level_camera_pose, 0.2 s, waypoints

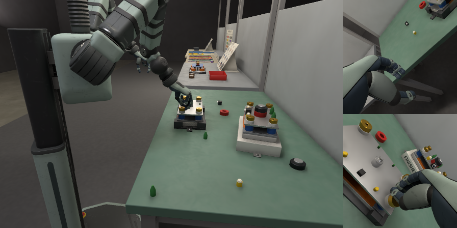R 50 309 860, 0 100 0, 100 0 -7, 0, tips 24 44 97, 19 48 104, 5 52 105, -8 36 46. L -162 233 1284, 0 100 0, -100 0 -3, 37, tips 12 -15 105, 20 -64 105, 5 -64 105, -8 -34 55. Base. Camera 1248, 0 37 93, 100 -1 0
R513577465500600500600500493000t500500500i500500500m500500500r500500500 L460558571500600500400500497037t500500500i500500500m500500500r500500500 B500500500

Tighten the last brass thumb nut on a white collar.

R511577464500600499600500495001t494503498i499493497m499488495 L459558571501600500400501497037r500500499
